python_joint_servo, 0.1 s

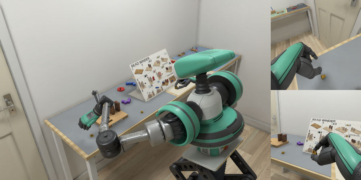R joints 2 12 42 125 82 -74 -14, 446 -315 938, 42 65 -64, 84 -1 54, 0, tips 15 36 124, 16 59 126, 7 44 68, -10 41 61, -22 40 55. L joints 82 59 -73 102 35 -95 131, 608 354 908, 45 -4 -89, -12 -99 -2, 15, tips 15 -25 124, 15 -68 125, 6 -43 74, -10 -40 66, -22 -39 60. Torso joints 197. Base. Camera -447 886 1773, 65 -58 -50, -69 -72 -6
right.servo_j([0.041, 0.210, 0.725, 2.187, 1.430, -1.296, -0.246])
right.gripper.move(0.000)
right.move_thumb(0.015, 0.036, 0.124)
right.move_index(0.016, 0.059, 0.126)
right.move_middle(0.007, 0.044, 0.068)
right.move_ring(-0.010, 0.041, 0.061)
right.move_little(-0.022, 0.040, 0.055)
left.servo_j([1.429, 1.028, -1.281, 1.783, 0.613, -1.655, 2.279])
left.gripper.move(0.015)
left.move_thumb(0.015, -0.025, 0.124)
left.move_index(0.015, -0.068, 0.125)
left.move_middle(0.006, -0.043, 0.074)
left.move_ring(-0.010, -0.040, 0.066)
left.move_little(-0.022, -0.039, 0.060)
torso.move(0.197)
base.move(0.000, 0.000, 0.000)

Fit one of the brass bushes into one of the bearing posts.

right.servo_j([0.046, 0.212, 0.716, 2.185, 1.421, -1.293, -0.242])
right.move_thumb(0.016, 0.042, 0.123)
right.move_index(0.016, 0.053, 0.125)
right.move_middle(0.006, 0.044, 0.068)
right.move_ring(-0.010, 0.040, 0.061)
right.move_little(-0.021, 0.040, 0.054)
left.servo_j([1.428, 1.023, -1.282, 1.769, 0.614, -1.647, 2.274])
left.move_thumb(0.015, -0.026, 0.124)
left.move_little(-0.021, -0.040, 0.059)
base.move(-0.029, -0.015, 0.000)
